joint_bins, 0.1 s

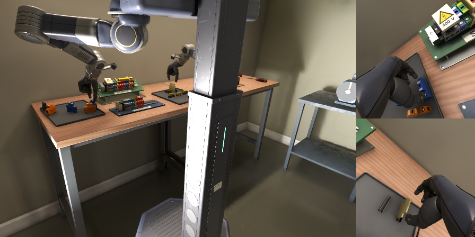R joints 67 53 -69 88 48 -66 5, 557 -355 912, 4 0 -100, 100 7 4, 33, tips 15 13 124, 16 79 125, 6 44 74, -10 40 66, -22 39 60. L joints 47 92 -118 102 40 -52 88, 529 207 888, 4 0 -100, -99 -11 -4, 22, tips 15 -21 124, 15 -73 126, 7 -43 74, -10 -40 66, -22 -39 59. Torso joints 590. Base. Camera -579 570 1235, 70 -60 -39, -65 -76 3

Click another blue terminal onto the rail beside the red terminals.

128 128 128 128 128 128 128 89 128 128 128 128 128 128 128 128 128 128 128 128 128 128 128 128 126 127 127 126 128 129 39 128 128 128 128 129 128 128 128 128 128 128 128 128 128 128 128 128 128 128
